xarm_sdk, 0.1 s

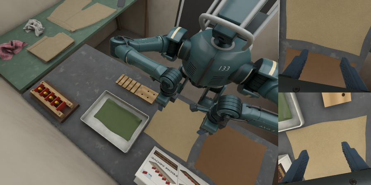R 356 -90 964, -1 0 -100, -100 0 1, 67. L 359 108 968, 0 0 -100, -100 1 0, 65. Base. Camera 646 -9 1576, -38 -31 -87, -57 82 -4
right.set_servo_cartesian([355.5, -90.3, 964.1, 179.7, 0.0, -89.7])
right.set_gripper_position(515)
left.set_servo_cartesian([358.7, 108.2, 968.3, -179.8, -0.3, -90.3])
left.set_gripper_position(499)
base.move(0.0, 0.0, 0.0)

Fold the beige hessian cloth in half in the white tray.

right.set_servo_cartesian([354.1, -90.2, 941.2, 179.7, 0.1, -89.7])
left.set_servo_cartesian([358.1, 108.4, 944.3, -179.9, -0.2, -90.3])
